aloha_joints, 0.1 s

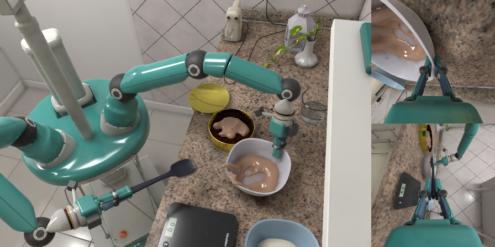R joints -5 36 99 65 67 -38, 491 44 182, -8 97 -23, -1 23 97, 7. L joints 38 43 46 5 74 -29, 552 547 68, 28 -22 -93, -17 95 -27, 6. Torso joints 547. Camera 960 66 989, -58 23 -78, 47 88 -9
[0.661, 0.755, 0.800, 0.086, 1.289, -0.515, 0.06, -0.094, 0.631, 1.735, 1.136, 1.168, -0.667, 0.07, 0.547]

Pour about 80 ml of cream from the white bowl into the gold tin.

[0.658, 0.753, 0.803, 0.078, 1.285, -0.511, 0.00, -0.094, 0.631, 1.736, 1.138, 1.169, -0.669, 0.01, 0.547]
